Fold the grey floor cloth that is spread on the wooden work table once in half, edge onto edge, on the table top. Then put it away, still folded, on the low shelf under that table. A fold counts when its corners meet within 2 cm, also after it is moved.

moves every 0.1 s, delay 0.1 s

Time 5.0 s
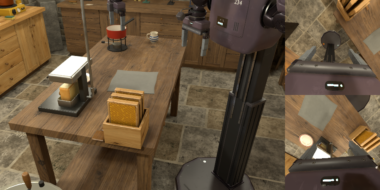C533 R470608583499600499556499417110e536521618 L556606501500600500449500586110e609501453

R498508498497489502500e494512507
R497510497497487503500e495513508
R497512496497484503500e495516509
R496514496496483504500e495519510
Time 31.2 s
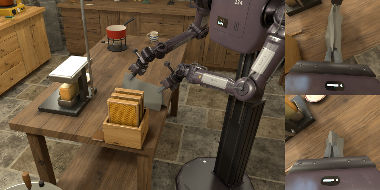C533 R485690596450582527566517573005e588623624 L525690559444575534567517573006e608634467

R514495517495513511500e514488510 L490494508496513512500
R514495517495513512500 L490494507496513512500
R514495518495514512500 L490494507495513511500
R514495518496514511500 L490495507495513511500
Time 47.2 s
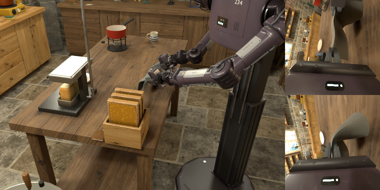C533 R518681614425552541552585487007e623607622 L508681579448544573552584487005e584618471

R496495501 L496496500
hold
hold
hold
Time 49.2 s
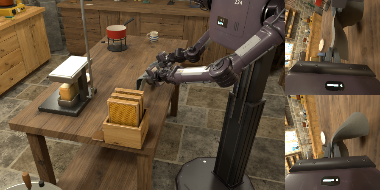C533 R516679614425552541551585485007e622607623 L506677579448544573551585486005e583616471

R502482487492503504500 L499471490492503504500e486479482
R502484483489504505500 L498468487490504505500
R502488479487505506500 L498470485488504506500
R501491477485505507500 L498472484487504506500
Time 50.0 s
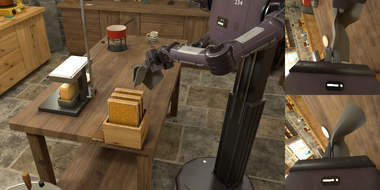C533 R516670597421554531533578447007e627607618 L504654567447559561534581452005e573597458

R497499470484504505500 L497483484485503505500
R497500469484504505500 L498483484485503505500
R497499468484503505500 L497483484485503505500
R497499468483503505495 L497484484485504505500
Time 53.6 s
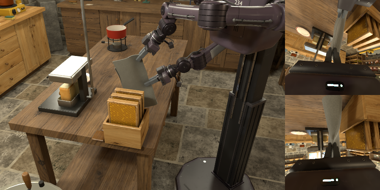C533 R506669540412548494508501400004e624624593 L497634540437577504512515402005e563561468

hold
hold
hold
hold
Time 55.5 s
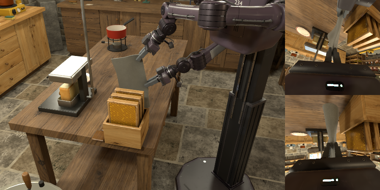C533 R506670540413550494507500400012e624625592 L497634540437577504512515402005e563561468

R503516499501504488500e483511496
R503517500501504489500e481512496
R503516500501503491500e483511498 L501499500
R504515500501503493500e488508496
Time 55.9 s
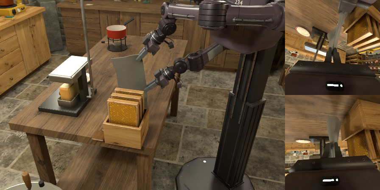C533 R507678540424564500501501400012e617630589 L497634540437577504512515402005e563560468

R504514499501503496500
R505515499501502497500
R505515500500502497500
R504514500500502497500
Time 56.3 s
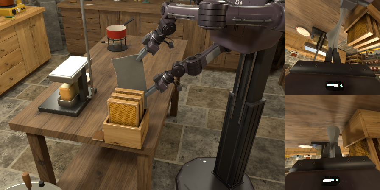C533 R508685540428570504498503400012e615631586 L497634540437577504512515402005e563560468

R504514499500502497500e494504495
R504513499501502497500e491505499
R503509499e491505502
R503505500500501499500e492503503
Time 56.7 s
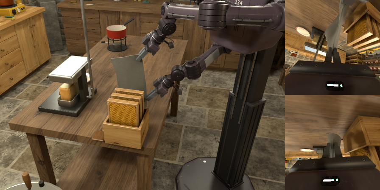C533 R509691539431572506495503400012e613632586 L497634540437577504512515402005e563560468

Re495502502
hold
R501499499
hold
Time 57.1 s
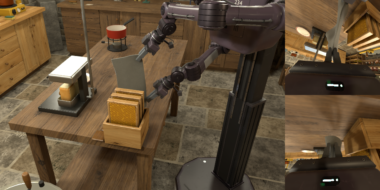C533 R510692540432573507494503400012e612633587 L497634540437577504512515402005e563560468

hold
hold
hold
hold
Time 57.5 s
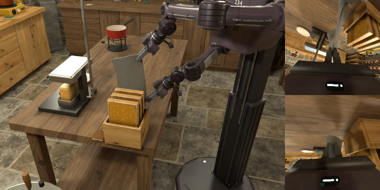C533 R510692539432573507494503400012e611633587 L497634540437577504512515402005e563560468

hold
hold
hold
hold
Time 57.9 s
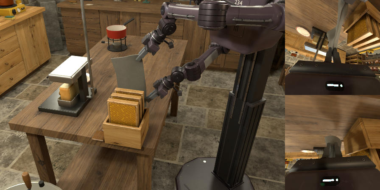C533 R510692539432573507494503400012e611633587 L497634540437577504512515402005e563560468

hold
hold
hold
hold
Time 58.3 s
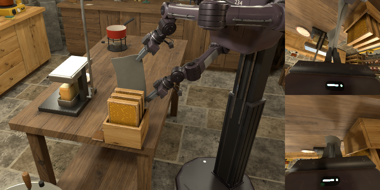C533 R510692539432573507494503400012e611633587 L497634540437577504512515402005e563560468

hold
hold
hold
hold
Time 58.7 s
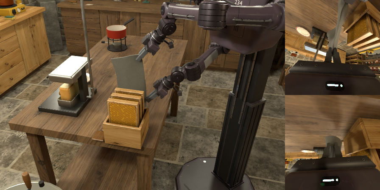C533 R510692539432573507494503400012e611633587 L497634540437577504512515402005e563560468

hold
hold
hold
hold
R501496500500499502503 L499494499500500501500
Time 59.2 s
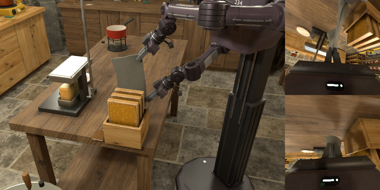C533 R510692539432573507494503400012e611633587 L497634540437577504512515402005e563560468

R500491500500498504519 L494487498502499503500
R499483501500497506500 L488477497504497505500
R498477502499495509534 L483468497505495507500
R498474503499494510500 L480463496506494509500
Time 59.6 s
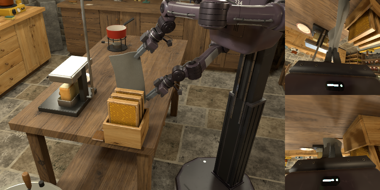C533 R509688540428569505497503400012e612632590 L493628539434575506513519403005e564559467

R498472503499494511535 L478461496507494509500
R498471502499494511500 L478460496507495509500
R498471502499494511521 L478460496507495509500
R497471502499494512500 L478460495507494509500
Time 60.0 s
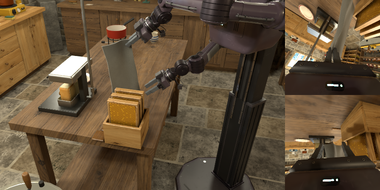C533 R508676541418557496506501400061e614628600 L483612538424565506518530406005e565554465

R498471502500494512516 L478460495507494510500
R499472502500494511500 L479462496507495509500
R499475501499495509505 L482466496507496508500
R499481501499496507500 L487474497505497506500
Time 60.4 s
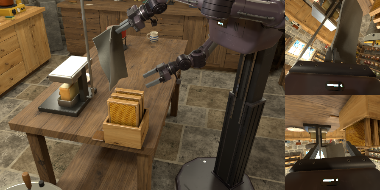C533 R506664542410542488515502401091e614624610 L473595536416554505521542412005e565550465

R500488501500498505500 L493483498503498504500
R501495500500499502500 L498492498
L501497499501499501500
hold
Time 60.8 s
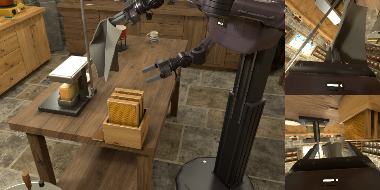C533 R505658542408536484518502402095e613622614 L468587535412548505521547415005e566549465

R502499500
hold
hold
L503500499
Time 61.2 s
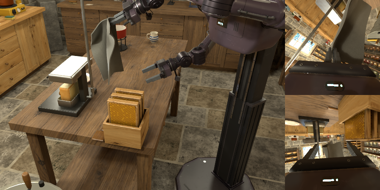C533 R506658542408536484518502402095e613622614 L468587535412548505522548415005e566549465

hold
hold
hold
hold
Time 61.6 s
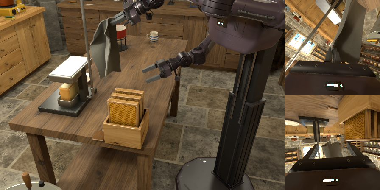C533 R505658542408536484518502402095e613622614 L468587535412548505522548415005e566549465

hold
hold
hold
hold
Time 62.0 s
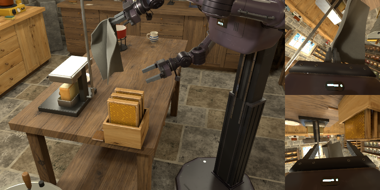C533 R505658542408536484518502402095e613622614 L468587535412548505522548415005e566549465

hold
hold
hold
hold
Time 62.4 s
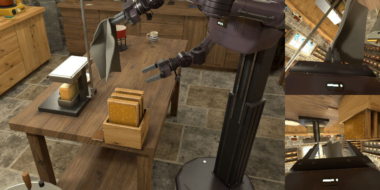C533 R505658542408536484518502402095e613622614 L468587535412548505522548415005e566549465

hold
hold
hold
hold
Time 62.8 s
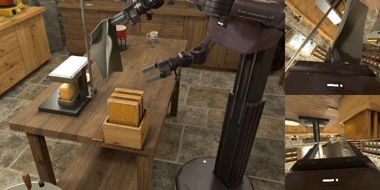C533 R505658542408536484518502402095e613622614 L468587535412548505522548415005e566549465

hold
hold
hold
hold
